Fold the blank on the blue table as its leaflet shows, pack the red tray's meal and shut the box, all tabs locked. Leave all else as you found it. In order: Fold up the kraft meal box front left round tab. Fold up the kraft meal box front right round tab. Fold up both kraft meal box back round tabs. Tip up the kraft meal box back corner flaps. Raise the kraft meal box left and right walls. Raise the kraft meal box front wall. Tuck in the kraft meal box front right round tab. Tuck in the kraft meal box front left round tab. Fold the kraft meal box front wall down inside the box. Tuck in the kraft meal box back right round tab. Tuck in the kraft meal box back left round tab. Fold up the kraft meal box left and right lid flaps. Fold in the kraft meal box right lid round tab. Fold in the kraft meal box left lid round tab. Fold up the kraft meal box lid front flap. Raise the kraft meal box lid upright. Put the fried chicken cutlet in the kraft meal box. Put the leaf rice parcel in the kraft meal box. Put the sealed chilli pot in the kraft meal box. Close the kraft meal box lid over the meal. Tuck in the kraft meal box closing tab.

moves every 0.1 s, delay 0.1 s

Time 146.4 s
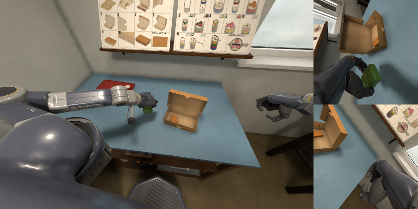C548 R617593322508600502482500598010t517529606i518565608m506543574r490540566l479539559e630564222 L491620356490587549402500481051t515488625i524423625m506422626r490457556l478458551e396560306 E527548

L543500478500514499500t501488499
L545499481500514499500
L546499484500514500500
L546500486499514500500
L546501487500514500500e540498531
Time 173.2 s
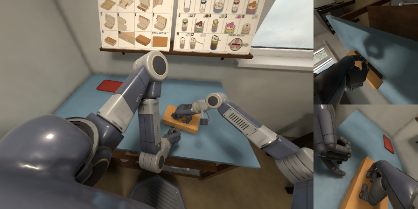C548 R537633339498600500408498538010t518530606i518565607m506543574r490540566l479539559e608587269 L518631325490532594410457505000t533422595i529390621m505460564r490463558l478462555e497547333 E527548

L503500507502502503500e489500506
Rt499499501i499500501 L502500504e488503506
L501500502e491503505
Le495502503
hold
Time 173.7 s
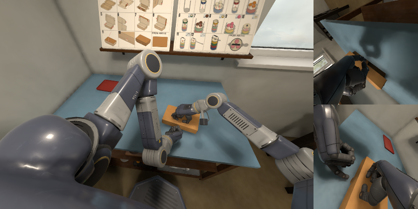C548 R537633339498600500408498538010t517529606i518564607m506543574r490540566l479539559e608587269 L520630328493528596413451508000t533422595i529390621m505460564r490463558l478462555e492548336 E527548

Rt500499502
hold
Ri500500502 L500499500
L501498504
L503497508e487496505
L504498509e484499506
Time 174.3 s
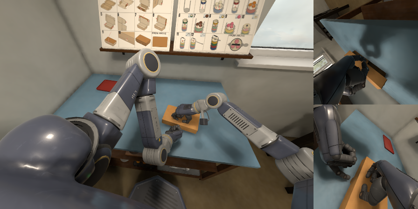C548 R536633339498600500408498538010t518529607i518564608m506543574r490540566l479539559e608587269 L521630330493528596413451508000t533422595i529390621m505460564r490463558l478462555e491547336 E527548

Ri499501501 L502499508e486500505
L502500506e487503505
L502500506i499501501e490502504
Li499501501e494503502
Rt500499501
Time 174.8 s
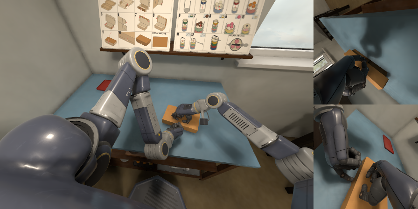C548 R537633339498600501408498538010t517529607i518564608m506543574r490540566l479539559e608587270 L522630333494529596413451509000t533422595i530390621m505460564r490463558l478462555e484547339 E527548

Rt500499500 L499501501i498500500e498507502
Ri499501500 L498503498e499512503
L499504499e498513503
L500504502e493511504
Ri499501501 L501503503i501500500e491509504
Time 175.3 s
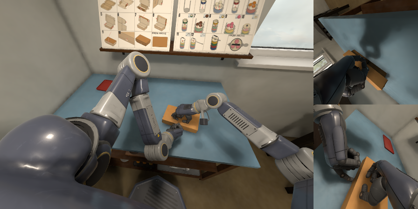C548 R537633339498600500408498538010t517529606i518564607m506543574r490540566l479539559e607587269 L522631332493528596413451508000t533422595i528390621m505460564r490463558l478462555e482551340 E527548

L501503504e492507503
L501502504e491506503
L501502503e491507503
L501501502i499500500e491507503
Rt501499501 Le492507502
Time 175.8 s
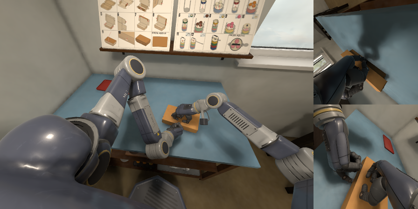C548 R537633339498600500408498538010t517529606i518564607m506543574r490540566l479539559e608587269 L523632334493528596413451508000t533422595i529390621m505460564r490463558l478462555e477556342 E527548

L498500497
Rt501499502i499502502 L496500492
L495498486
L494496483
L496497488
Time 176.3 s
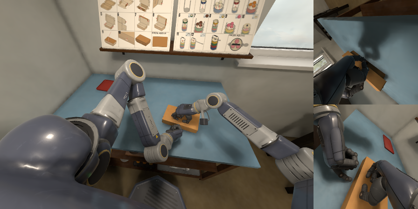C548 R537633339498600500408498538010t517530606i518565608m506543574r490540566l479539559e608587269 L521632330493528596413451508000t533422595i528390621m505460564r490463558l478462555e477559342 E527548

L498499496
hold
hold
R499500499t501498501 L497499497
R500495499 L495498493
R500485499 L491496489
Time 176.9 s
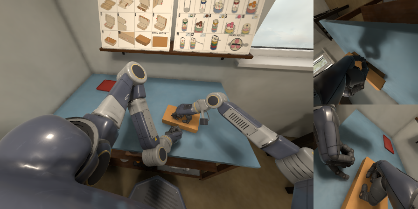C548 R537633339498600500407499538010t518529607i517565608m506543574r490540566l479539559e607587269 L520631328493528596413451508000t533422595i528390621m505460564r490463558l478462555e478561342 E527548

R503476497t500500499i500499499e504488501 L488495486
R513473492t499501499e511485494 L485494483
R523472487 L483493481
R532474482 L485493482
R537477479 L488495485
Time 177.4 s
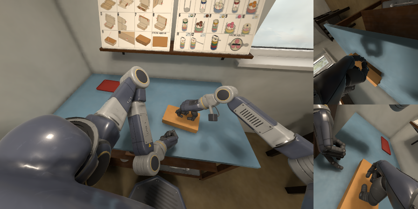C548 R542621336499600501408498538011t517529607i517565608m506543574r490540566l479539559e612581266 L513629320493528596413451508000t533422595i528390621m505460564r490463558l478462555e481566341 E527548

R538481479e519494472 L491496490
R536483480e516492475 L494498494
R530486482 L497499496
R524489486
R517492490
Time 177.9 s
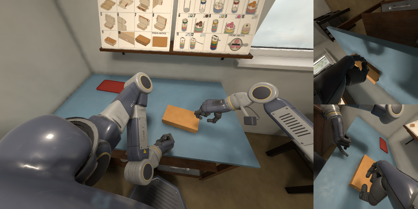C548 R562611325498600501408498538011t517529607i517565608m506543574r490540566l479539559e622579252 L509627316493528596413451508000t533422595i528390621m505460564r490463558l478462555e483571340 E527548

R511494493 L499500500
R505497496
R501499499
hold
hold
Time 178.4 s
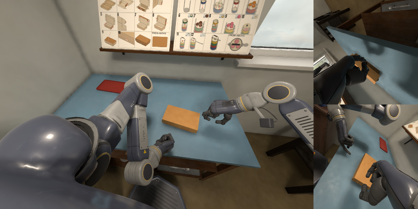C548 R568608322498600500407498538011t517529607i517565608m506543574r490540566l479539559e623579248 L509627316493528596413451508000t533422595i528390621m505460564r490463558l478462555e483571340 E527548

hold
hold
R498500499
R498500500
hold
hold
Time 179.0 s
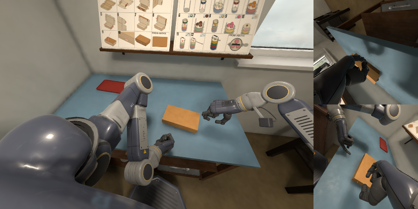C548 R567608322498600500408499538011t517529607i517565608m506543574r490540566l479539559e623579248 L509627316493528596413451508000t533422595i528390621m505460564r490463558l478462555e483571340 E527548

hold
hold
hold
hold
hold
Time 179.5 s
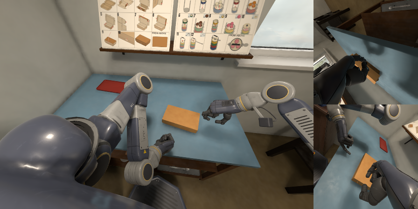C548 R567608322498600500407498538011t517529607i517565608m506543574r490540566l479539559e623579248 L509627316493528596413451508000t533422595i528390621m505460564r490463558l478462555e483571340 E527548

hold
hold
hold
hold
hold
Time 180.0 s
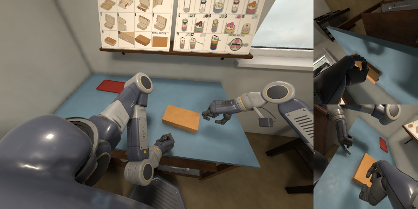C548 R567608322498600500407498538011t517529607i517565608m506543574r490540566l479539559e623579248 L509627316493528596413451508000t533422595i528390621m505460564r490463558l478462555e483571340 E527548

done
